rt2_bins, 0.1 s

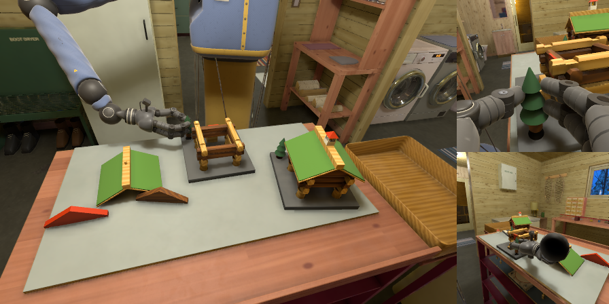R 543 -170 104, -14 97 -18, 98 11 -16, 20, tips 0 -21 176, 15 18 178, -15 24 178. Base. Camera 1296 -7 617, -76 1 -65, -2 100 5

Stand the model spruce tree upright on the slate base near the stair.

0 128 128 125 127 127 128 247 128 128 128 128 128 128 128 128 128 128 128 128
